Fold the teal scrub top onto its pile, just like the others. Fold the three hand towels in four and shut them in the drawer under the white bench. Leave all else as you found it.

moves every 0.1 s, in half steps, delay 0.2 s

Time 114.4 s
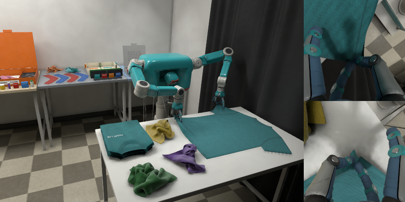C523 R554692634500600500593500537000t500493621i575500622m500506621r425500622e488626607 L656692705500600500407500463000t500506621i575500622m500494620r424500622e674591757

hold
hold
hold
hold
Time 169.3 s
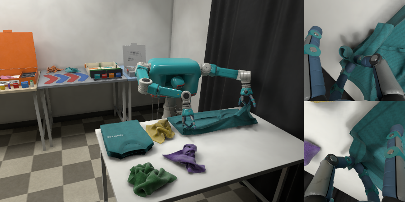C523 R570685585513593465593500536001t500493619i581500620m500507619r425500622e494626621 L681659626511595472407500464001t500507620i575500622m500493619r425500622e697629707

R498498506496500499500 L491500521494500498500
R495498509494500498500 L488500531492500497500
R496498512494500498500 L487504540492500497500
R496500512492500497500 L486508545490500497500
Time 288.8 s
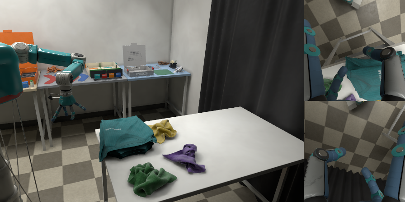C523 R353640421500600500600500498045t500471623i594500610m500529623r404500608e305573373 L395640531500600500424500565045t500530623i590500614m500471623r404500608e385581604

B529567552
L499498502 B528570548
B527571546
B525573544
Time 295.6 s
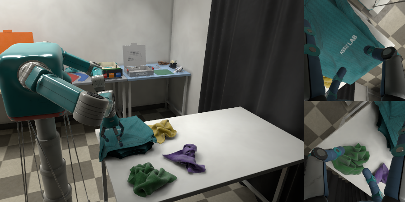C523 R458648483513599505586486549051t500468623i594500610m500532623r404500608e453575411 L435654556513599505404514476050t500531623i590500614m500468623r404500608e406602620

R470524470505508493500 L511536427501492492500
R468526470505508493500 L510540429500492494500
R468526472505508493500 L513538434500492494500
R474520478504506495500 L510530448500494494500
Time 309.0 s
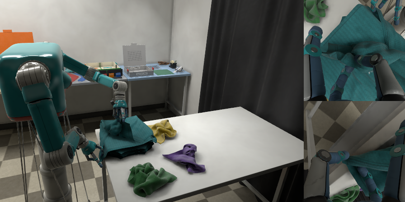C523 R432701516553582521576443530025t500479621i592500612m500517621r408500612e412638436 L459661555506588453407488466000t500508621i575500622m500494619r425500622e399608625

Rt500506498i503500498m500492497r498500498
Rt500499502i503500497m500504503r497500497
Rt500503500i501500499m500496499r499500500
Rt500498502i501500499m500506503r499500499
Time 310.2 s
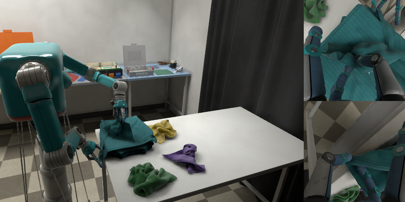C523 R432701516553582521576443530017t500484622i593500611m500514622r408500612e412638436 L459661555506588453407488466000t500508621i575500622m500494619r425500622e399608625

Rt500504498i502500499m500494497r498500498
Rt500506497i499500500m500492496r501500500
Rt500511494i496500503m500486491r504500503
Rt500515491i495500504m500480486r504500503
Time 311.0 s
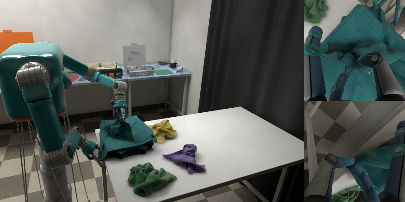C523 R432701516553582521576443530000t500492619i586500617m500505618r414500617e412638436 L459661555506588453407488466000t500508621i575500622m500494619r425500622e399608625

Rt500516489i495500503m500478483r501500501
Ri496500502r504500502
Ri496500502r505500503
Rm500477482r503500502
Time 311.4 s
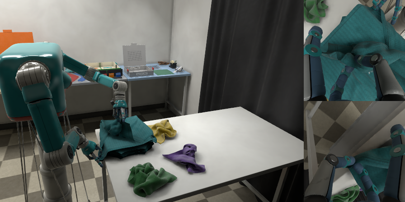C523 R432701516553582521576443530000t500493620i580500620m500505618r416500618e412638436 L459661555506588453407488466000t500508621i575500622m500494619r425500622e399608625

Ri497500501r503500501
Ri497500501
Rt500517488r501500500
Rr503500501
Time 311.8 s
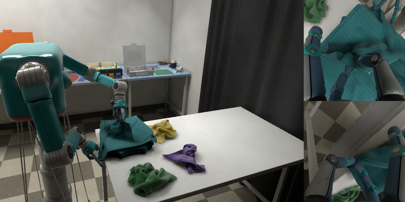C523 R432701516553582521576443530000t500492620i576500622m500505619r421500620e412638436 L459661555506588453407488466000t500508621i575500622m500494619r425500622e399608625

Rr504500502
Rm500477481
R496492499r502500501
R493484495
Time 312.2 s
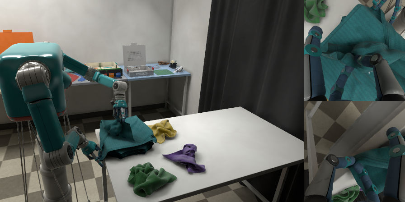C523 R432701516553582521576443530000t500493620i575500622m500505619r424500622e412638436 L459661555506588453407488466000t500508621i575500622m500494619r425500622e399608625

R490476492497500501500 L499498502
R490470492497500503500 L499498504
R489462494498500506500e510494491 L500498506
R490458492497500508500e513492492 L500498506
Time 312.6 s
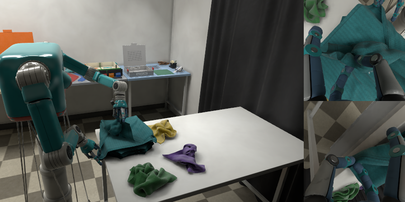C523 R430697514552583520577444531000t500493620i575500622m500505619r425500622e412638434 L459661555506588453407488466000t500508621i575500622m500494619r425500622e399608625

R496454494497500509500 L500498506498500499500
R503452497496500511500 L500498506496500501500
R509452499495500515500 L501498509494500500500
R511454500492500516500 L500500511492500499500
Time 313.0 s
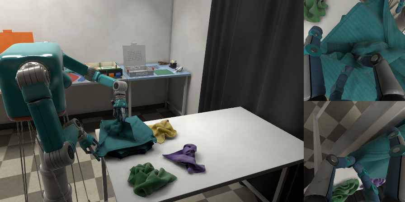C523 R430688513546587518581450532000t500493620i575500622m500505619r425500622e415636433 L459661557506587452407487466000t500508621i575500622m500494619r425500622e398609626

R515454501492500516500 L500502511492500499500
R516456503491500518500 L503500510492500499500
R521460505492500523500e539490522 L503500510492500497500
R529466508491500526500 L501502509494500498500
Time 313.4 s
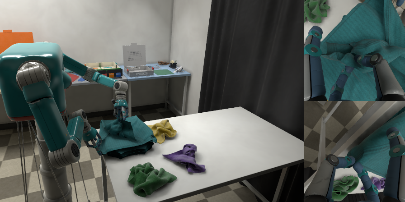C523 R433678513532594512587465535000t500493620i575500622m500505619r425500622e421635435 L460661559506584446407486467000t500508621i575500622m500494619r425500622e396610627

R537472511489500526500 L502502507494500500500
R538476513489500524500 L502500505
R540482514489500524500 L501500504496500499500
R541488515491500526500 L499498502496500499500
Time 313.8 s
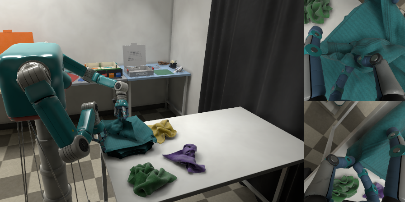C523 R439673515517598506591482537000t500493620i575500622m500505619r425500622e429632441 L460662560507582443407485468000t500508621i575500622m500494619r425500622e395611628

R540496512492500529500 L499498502
R538504511496500530500
R536512513498500531500
R534516512498500531500
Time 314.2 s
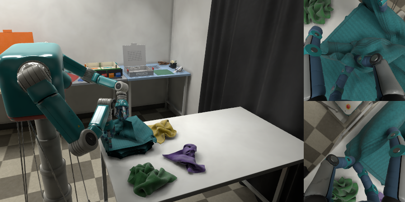C523 R448673519492600500593507537000t500493620i575500622m500505619r425500622e435630448 L460662561507581442406485468000t500508621i575500622m500494619r425500622e394612628

R532520511498500531500
R532524511498500529500
R526526509500500525500
R521524507499500521500
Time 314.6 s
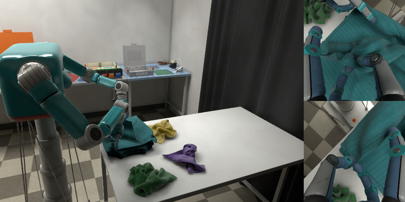C523 R454677521472596499589526537000t500493620i575500622m500505619r425500622e440627456 L460662561507581442406485468000t500508621i575500622m500494619r425500622e394612628

R513520505499500515500
R509512503501500509500
R504506501501500504500
R501500498
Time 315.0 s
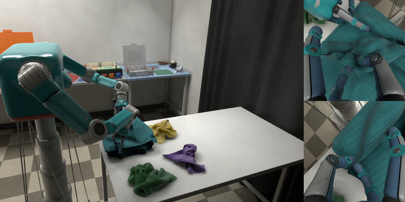C523 R458682522460592499585538537000t500493620i575500622m500505619r425500622e442626461 L460662561507581442406485468000t500508621i575500622m500494619r425500622e394612628

hold
hold
R508498503498500499500
R517500506
R520502509496498501500
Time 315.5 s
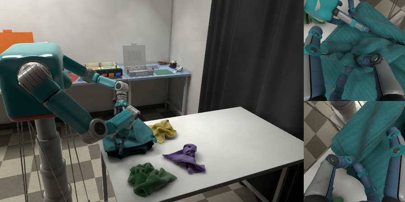C523 R458682522460592499585538537000t500493620i575500622m500505619r425500622e442625462 L460662561507581442406485468000t500508621i575500622m500494619r425500622e394612628

R518502509
R518500509496500499500
R519500507
R513498505t500508494i505500498m500487490r494500497
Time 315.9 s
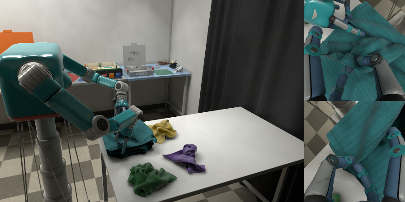C523 R462683524459591496585539536000t500493620i575500622m500505619r425500622e444622468 L460662561507581442406485468000t500508621i575500622m500494619r425500622e394612628

Rt500492500i512500494m500507500r487500493
R502496501t500480503i516500491m500522504r484500490
R502494501t500478504m500526505r486500490
Rt500484503i509500493m500521504r489500492
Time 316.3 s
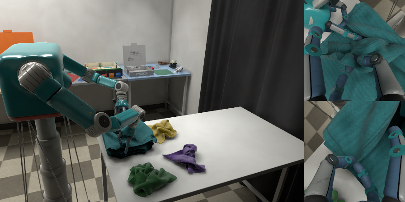C523 R465683525460591495585539536003t500490619i582500619m500506618r417500618e445621469 L460662561507581442406485468000t500508621i575500622m500494619r425500622e394612628

R500494500t500494501m500510502
Ri503500497
R503496499i506500495m500504501
R503496499
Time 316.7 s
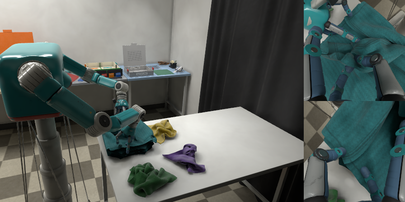C523 R465682525460591495585539536044t500471623i591500613m500528623r404500609e446621470 L460662561507581442406485468000t500508621i575500622m500494619r425500622e394612628

R502494501
R500494500i502500498
R500494500m500503500
R503490497503500497500m500501500
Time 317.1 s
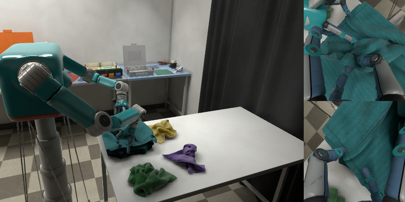C523 R466682525460591495585539536045t500471623i596500609m500529623r404500609e446620470 L460662561507581442406485468000t500508621i575500622m500494619r425500622e394612628

R509482493508500494500i502500498m500499500
R512474483512502491500
R513468475513502488500
R513464464510502484500
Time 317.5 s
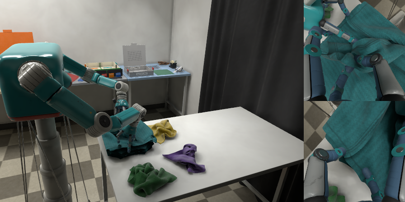C523 R467679524462593499586535537046t500471623i594500610m500530623r404500609e446621465 L460662561507581442406485468000t500508621i575500622m500494619r425500622e394612628

R512462455506502483500
R510464448502500484500
R507468445499500485500
R505470443499500485500
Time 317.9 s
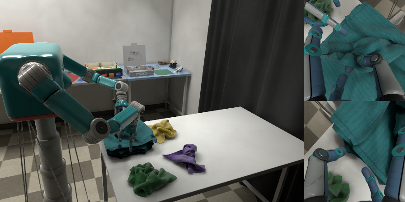C523 R471671515475597505590521538045t500471623i595500610m500529623r404500609e446622451 L460662561507581442406485468000t500508621i575500622m500494619r425500622e394612628

R504472442501502485500
R504474440501502485500
R504474440499500485500
R502476441498500487500
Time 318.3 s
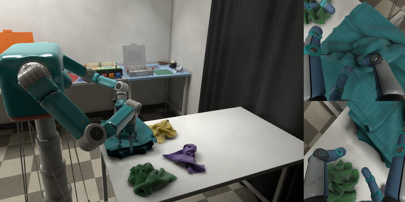C523 R472666504485599505592512537045t500471623i595500610m500529623r404500609e443621438 L460662561507581442406485468000t500508621i575500622m500494619r425500622e394612628

R500476441498500489500
R498478440497500490500
R495478441494500492500
R493482447494500494500
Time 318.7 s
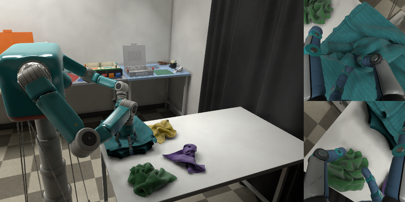C523 R473661490496600504593503537045t500471623i595500610m500529623r404500609e440618426 L460662561507581442406485468000t500508621i575500622m500494619r425500622e394612628

R493484453495500496500
R494488464497500497500
R494492475
R496496488498500499500
